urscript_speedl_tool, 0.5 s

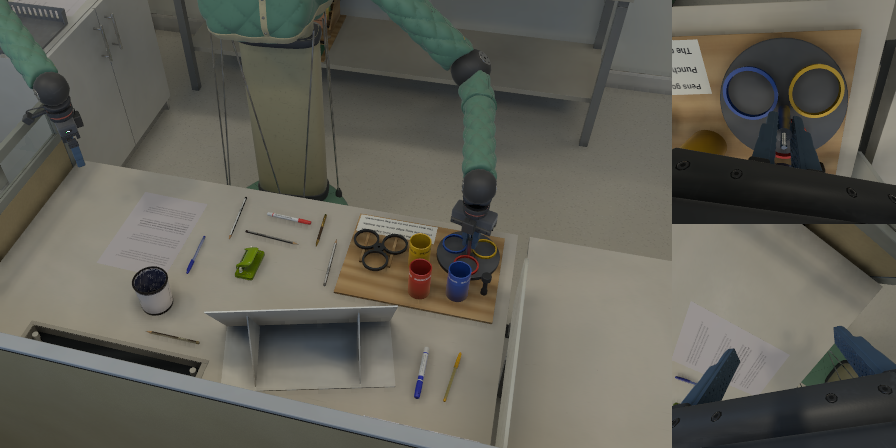R -770 1299 1540, 0 100 0, -48 0 88, 110. L 321 1454 1304, 0 100 0, 86 0 -50, 15. Base. Camera 1519, -2 72 69, 100 3 0

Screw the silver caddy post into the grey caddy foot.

speedl(in_tool([0.000, 0.000, 0.000, 0.00, 0.00, 0.00]), a=5) # right
rq_move(0) # right
speedl(in_tool([0.001, 0.001, -0.001, 0.00, 0.00, 0.61]), a=5) # left
rq_move(255) # left
set_base([0.000, 0.000, 0.000])
